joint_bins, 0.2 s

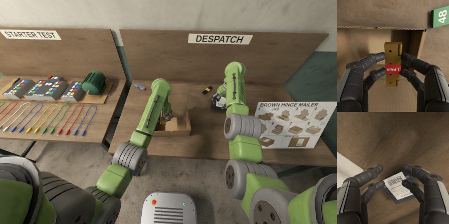R joints 10 36 42 24 40 -122 -16, 663 -305 945, 4 -5 -100, 67 74 -1, 37, tips 18 -26 147, 18 27 147, -18 27 146, -18 -26 147. L joints -18 2 61 50 52 -140 -14, 545 58 930, 7 0 -100, -8 100 0, 26, tips 18 21 146, 18 -21 145, -18 -20 146, -18 21 146. Torso joints 724. Base. Camera 110 3 1563, 60 3 -80, 5 -100 0

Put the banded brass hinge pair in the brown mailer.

128 128 128 128 128 128 128 74 128 128 128 128 128 128 128 128 128 128 128 128 130 131 113 132 118 143 116 22 128 128 128 128 128 128 128 128 128 128 128 128 128 128 128 128
